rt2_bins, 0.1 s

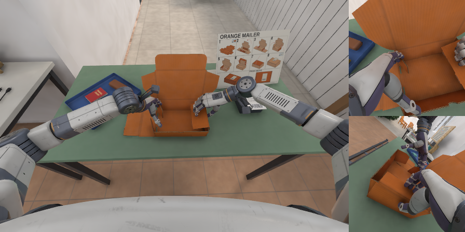R 524 -135 854, 0 27 -96, -1 96 27, 46, tips 15 16 124, 21 76 126, 4 77 126, -12 72 121, -28 74 109. L 510 67 866, -15 -49 -86, -97 -12 23, 96, tips 14 27 114, 23 -122 114, 3 -121 116, -12 -122 112, -29 -118 91. Base. Head 0 55. Camera 122 0 1403, 58 0 -81, 0 -100 0

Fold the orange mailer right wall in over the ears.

0 128 128 128 128 128 128 134 128 128 128 128 128 128 128 128 128 128 128 128 128 128 128 128 128 128 128 128 128 0 128 128 128 128 128 128 128 128 128 128 128 128 128 128 128 128 128 128 128 128
